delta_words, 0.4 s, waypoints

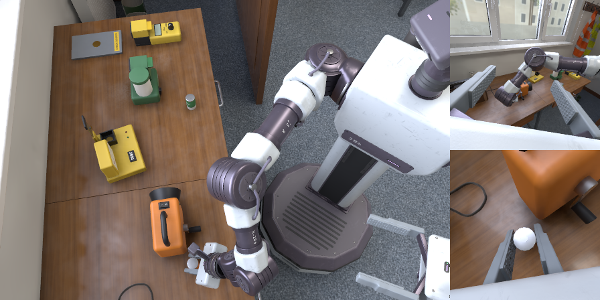R -112 1101 157, -62 77 15, 23 0 97, 32. L 250 646 117, -92 11 37, 38 19 90, 104. Camera 1138, -1 90 43, 100 1 0

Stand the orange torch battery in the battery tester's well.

R right 5 up 19 away 1 tipaway 0 close 32 L right 0 tipaway 0
